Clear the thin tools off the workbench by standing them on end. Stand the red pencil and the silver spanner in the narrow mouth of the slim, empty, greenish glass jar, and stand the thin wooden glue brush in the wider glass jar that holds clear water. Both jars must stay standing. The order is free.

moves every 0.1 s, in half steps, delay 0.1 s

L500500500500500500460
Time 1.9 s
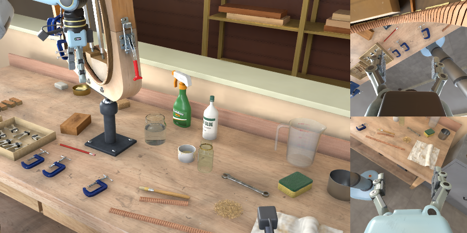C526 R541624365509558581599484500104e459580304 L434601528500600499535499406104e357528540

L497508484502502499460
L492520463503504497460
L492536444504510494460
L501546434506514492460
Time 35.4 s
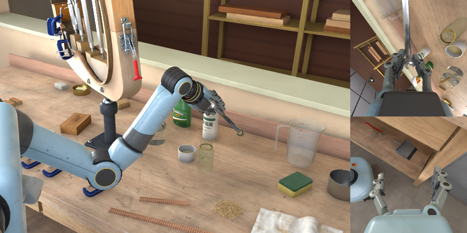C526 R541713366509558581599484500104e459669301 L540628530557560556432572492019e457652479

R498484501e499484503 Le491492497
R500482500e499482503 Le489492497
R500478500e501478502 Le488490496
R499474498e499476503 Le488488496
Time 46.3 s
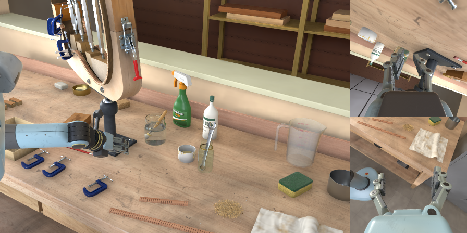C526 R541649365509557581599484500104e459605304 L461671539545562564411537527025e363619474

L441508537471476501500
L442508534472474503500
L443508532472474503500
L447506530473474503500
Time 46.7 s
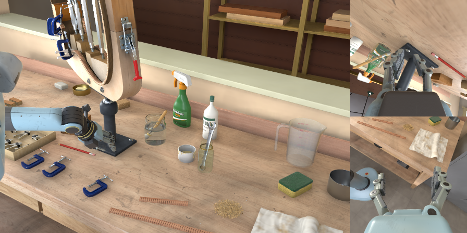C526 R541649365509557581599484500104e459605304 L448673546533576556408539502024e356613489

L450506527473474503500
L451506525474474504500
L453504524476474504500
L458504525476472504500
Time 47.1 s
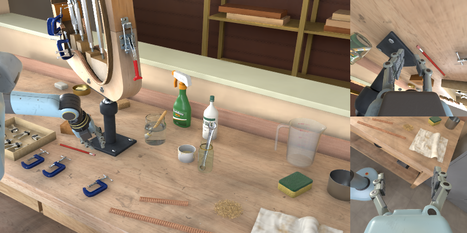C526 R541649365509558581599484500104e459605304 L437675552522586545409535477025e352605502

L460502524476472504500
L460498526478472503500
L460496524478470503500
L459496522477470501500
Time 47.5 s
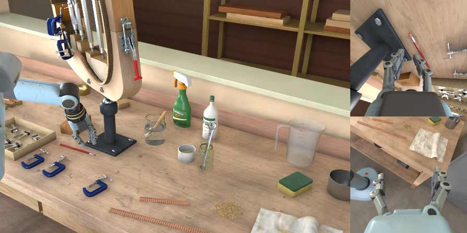C526 R541649366509558581599484500104e459605304 L428675557511594533416527452025e351596512

L458494518477470501500
L457490516480470503500
L456488513480470503500
L453490509479470501500
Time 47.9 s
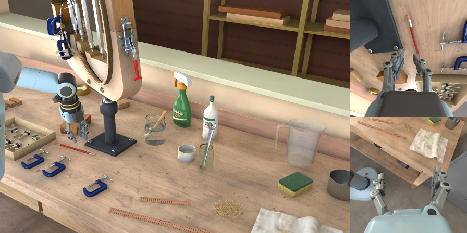C526 R541649366509558581599484500104e459605304 L419674561504598519430516431025e350587521

L454490507481470500500
L456492506482472502500
L461498504484474503500
L470508504488478502500
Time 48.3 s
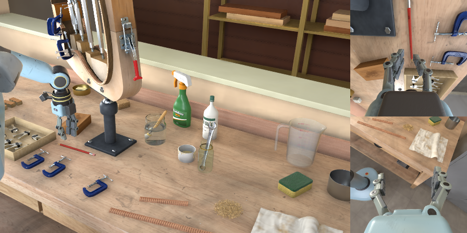C526 R541649365509558581599484500104e459605304 L409672563501600505447504416025e348576527

L480522503492488501500
L492532501496496499500
L497524499500498500500
hold
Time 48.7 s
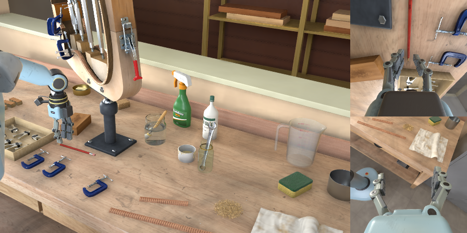C526 R541649366509558581599484500104e459605304 L406677563500600499454499411025e348578526

hold
L496512501
L494524502500498500500
L496524501
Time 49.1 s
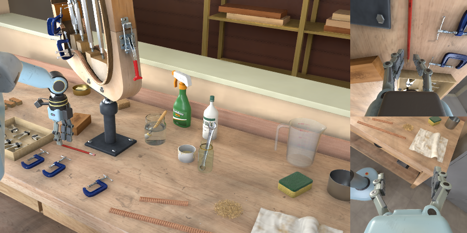C526 R541649365509558581599484500104e459605304 L405680563500600500454500411025e349581525

L498518501
L500514500
L499512498
L499508498500500500490
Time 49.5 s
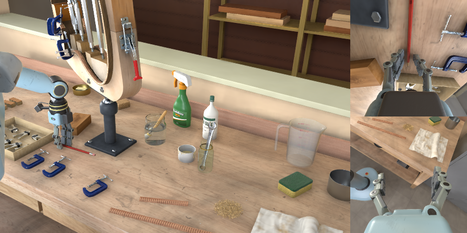C526 R541649365509558581599484500104e459605304 L405683564500600500455500411025e350585522

L499508498500500500490
L500508500500500500490
L501508502500500500492
hold
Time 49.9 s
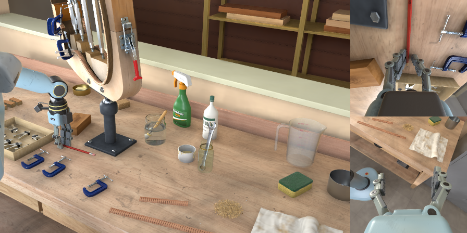C526 R541649365509557581599484500104e459605304 L405683563500600500455500411013e350585522

hold
L500508500503498501497
hold
L500508500500500500500
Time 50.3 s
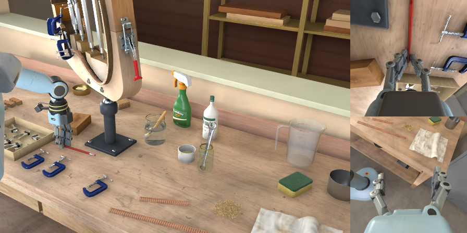C526 R541649365509557581599484500104e459605304 L405683563500600500455500410008e350586522

hold
hold
L500480500
L506450500502502499500
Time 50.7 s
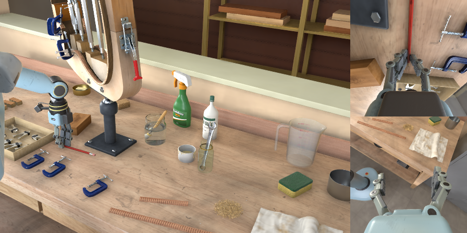C526 R541649365509557581599484500104e459605304 L405683563500600500455500411007e350586522

L528432497509512495500
L551432494514524491500
L562444490516530491500
L566460489518530490500
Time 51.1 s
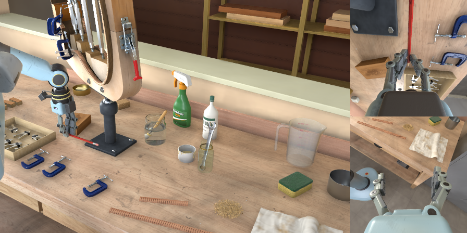C526 R541649365509557581599484500104e459605304 L412669563505600508445509417007e347572529

L565470485519530487500
L559474480519530487500
L555478475521530487500
L554480472523528486500
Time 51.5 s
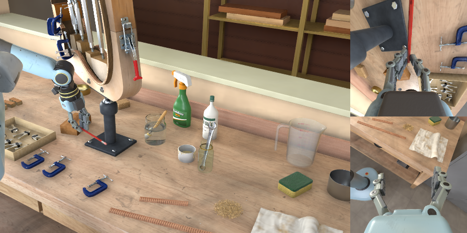C526 R541649366509558581599484500104e459605304 L426663559516597520429525434007e348571530

L550482467523528488500
L548486461523528488500
L549490452524526490500
L552492447526526489500
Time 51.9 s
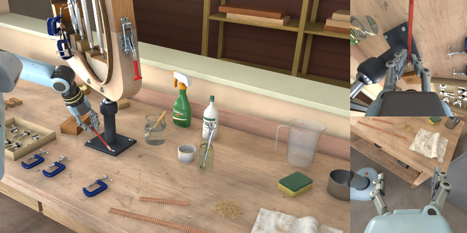C526 R541649366509558581599484500104e459605304 L437659551530590532421542456007e346578525

L557494443528524489500
L562500439528522491500
L569504435529522492500
L576506431532522494500
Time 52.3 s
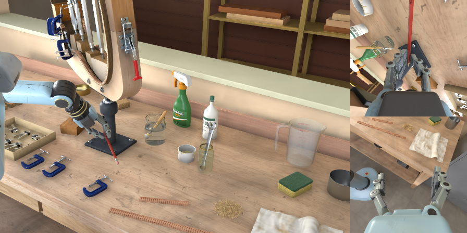C526 R541649366509558581599484500104e459605304 L450658539543579543418555481007e346599506

L582508429532522496500
L586508429530520496500
L590506434528520497500
L592502440529522499500
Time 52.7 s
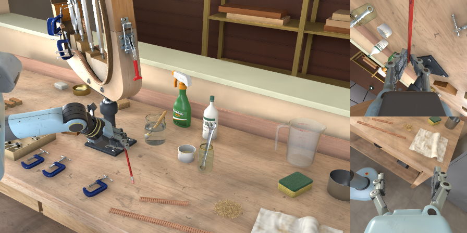C526 R541649365509558581599484500104e459605304 L468659524553567553419558507007e360618473

L598496453530522501500
L601488468528524503500
L598470491529524505500
L592454510530524507500
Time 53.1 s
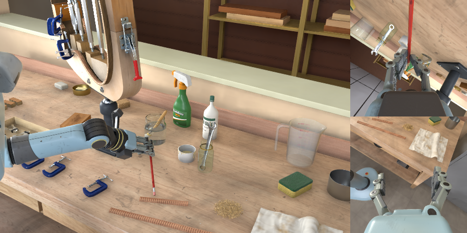C526 R541649365509558581599484500104e459605304 L490657515561555557421552533007e379623454

L583442521530522507500
L577434527530520507500
L568430528532518506500
L559430527535516503500
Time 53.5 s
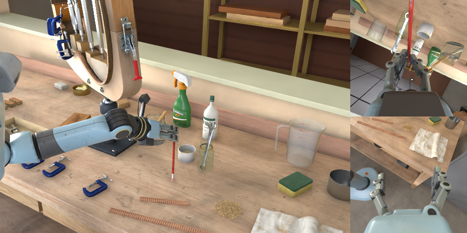C526 R541649365509558581599484500104e459605304 L508644519567545559426537556007e394623457

L552428523536512501500
L547428520535510499500
L544428517537508498500
L540432514537508498500
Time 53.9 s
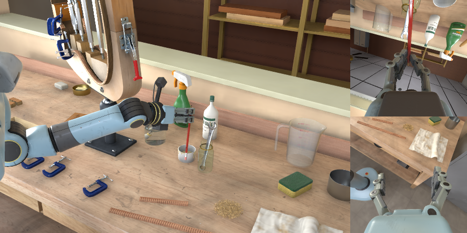C526 R541649365509558581599484500104e459605304 L520629524572529563431519570007e404621460

L539438510537506496500
L539444508535506497500
L539462502531504498500
L537484498525502498500
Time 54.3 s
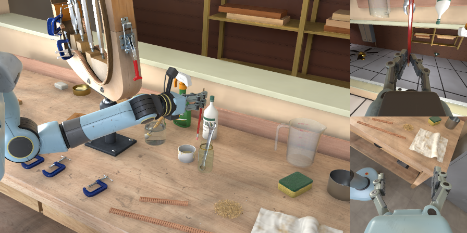C526 R541649365509558581599484500104e459605304 L528616527575510565434500575007e411619462

L528512501514502497500
L515530508
L503524509500500500500
hold
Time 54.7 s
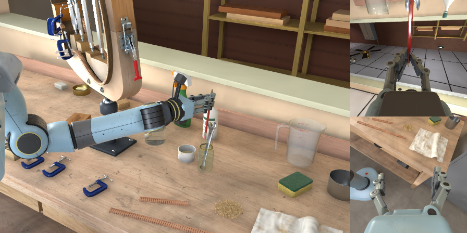C526 R541649365509558581599484500104e459605304 L534619527576504565435494576007e415618463

hold
hold
hold
L500500500
hold
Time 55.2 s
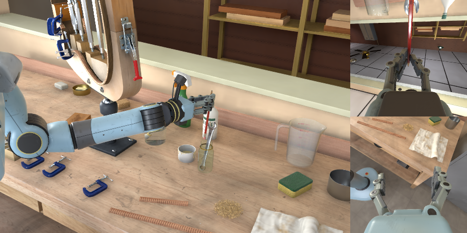C526 R541649365509558581599484500104e459605304 L534619528575504565435494576007e415618464

hold
L499510503501500497500
L499524503502500493500
L495540504502500493500
L493552504
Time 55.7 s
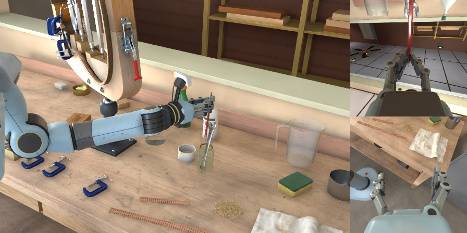C526 R541649365509558581599484500104e459605304 L534622528575502566435495575007e415618464

L491562505
L489566506
L491564503
L494558502
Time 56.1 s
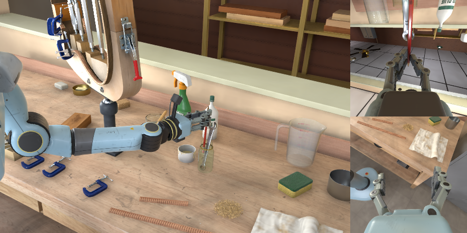C526 R541649365509558581599484500104e459605304 L532635529576500566435495575007e415618466

L496548499
L496542499
L498532501500500500500
L498522501
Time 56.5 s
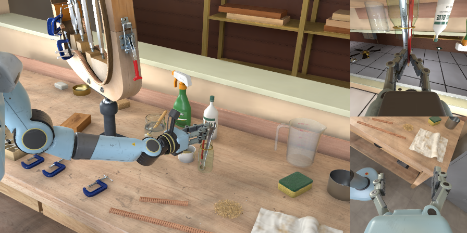C526 R541649365509558581599484500104e459605304 L531646529576500566435496575007e418616468

L498512501
hold
hold
hold
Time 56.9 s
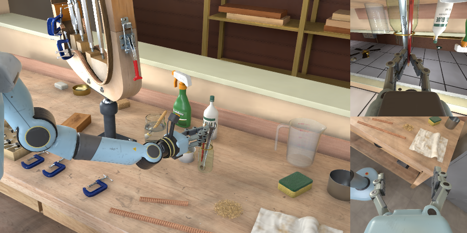C526 R541649365509557581599484500104e459605304 L531648529575498566434496575007e419616469

L501502502500500500500
hold
hold
hold
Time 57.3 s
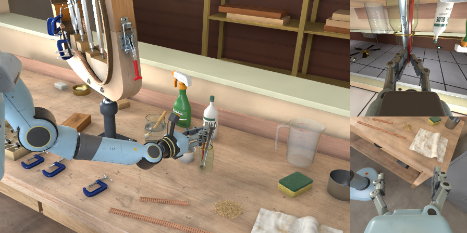C526 R541649365509558581599484500104e459605304 L531648529575498566434496575007e419616469

hold
L500500500500500500500
hold
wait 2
L498500501500500500528
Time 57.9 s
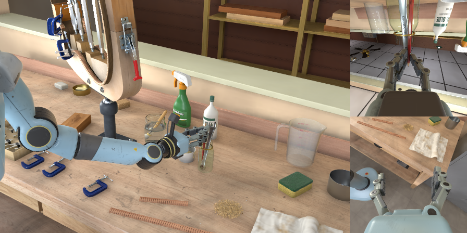C526 R541649365509558581599484500104e459605304 L531648529575498566434496575007e420616469

hold
hold
hold
L500498500
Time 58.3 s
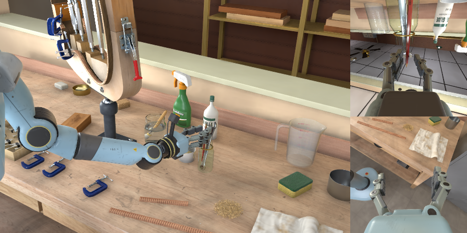C526 R541649365509558581599484500104e459605304 L531648529575498566434496575035e419616469

hold
hold
hold
L477498480495500504513
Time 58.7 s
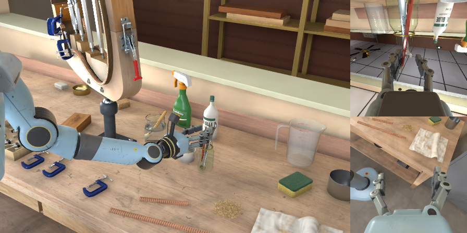C526 R541649365509558581599484500104e459605304 L531648529575498566434496575036e419616469

L456494462494500506500
L444482453492500509500
L449470456489500512536
L458470463489500512500
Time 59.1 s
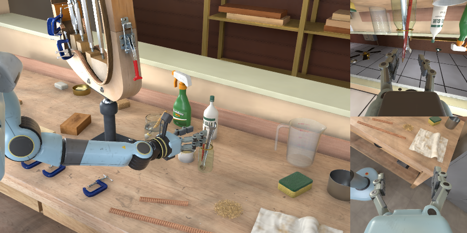C526 R541649366509558581599484500104e459605304 L525647524575503566434496575049e408620462

L470476472492500509500
L482486485497500505500
hold
L500500500500500500500
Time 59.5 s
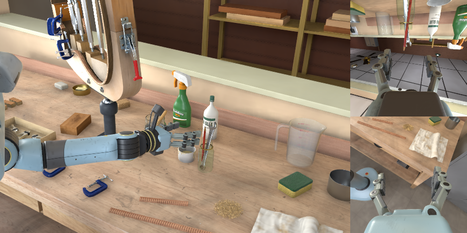C526 R541649365509557581599484500104e459605304 L517641517575514565435496576080e399622454

L501500502
hold
hold
hold
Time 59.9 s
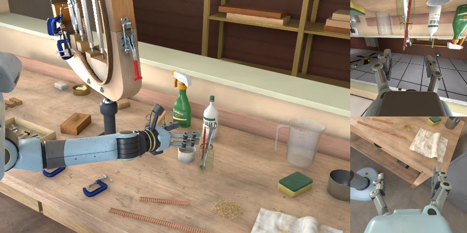C526 R541649365509558581599484500104e459605304 L517641517575514565435496576080e399622454

hold
hold
hold
hold
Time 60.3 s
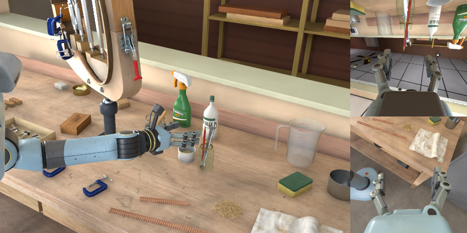C526 R541649365509558581599484500104e459605304 L517641517575514565435496576080e399622454

hold
hold
hold
hold
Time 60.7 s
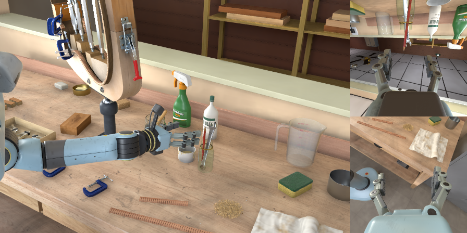C526 R541649365509558581599484500104e459605304 L517641517575514565435496576080e399622454

done
